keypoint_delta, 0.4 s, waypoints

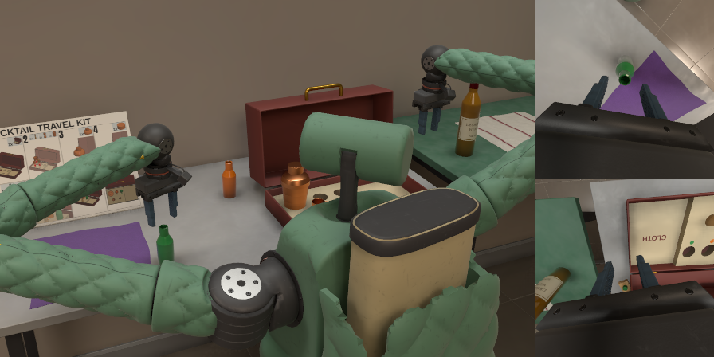R 481 717 1756, 0 100 0, -84 0 -53, 40. L -268 808 1389, 0 100 0, -71 1 -70, 56. Base. Camera 956, 0 45 89, 100 0 0

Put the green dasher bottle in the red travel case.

R500499500 L500538500499500499499501499
